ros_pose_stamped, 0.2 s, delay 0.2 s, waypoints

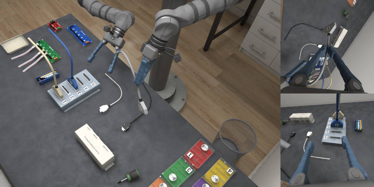R 523 -341 99, 77 -36 -53, -42 -91 0, 105. L 701 -143 246, 39 -29 -88, 79 -38 47, 8. Camera 1351 -134 1073, -58 0 -82, -11 99 8
right_pose: {position: {x: 0.5232, y: -0.3408, z: 0.0987}, orientation: {x: 0.855, y: -0.189, z: 0.472, w: 0.107}}
right_gripper: {position: 0.1053}
left_pose: {position: {x: 0.7013, y: -0.1431, z: 0.2464}, orientation: {x: 0.825, y: 0.508, z: 0.093, w: 0.231}}
left_gripper: {position: 0.0076}

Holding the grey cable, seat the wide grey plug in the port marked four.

right_pose: {position: {x: 0.5210, y: -0.3209, z: 0.1087}, orientation: {x: 0.855, y: -0.189, z: 0.472, w: 0.107}}
left_pose: {position: {x: 0.6935, y: -0.1640, z: 0.2464}, orientation: {x: 0.765, y: 0.596, z: 0.057, w: 0.236}}
left_gripper: {position: 0.0000}
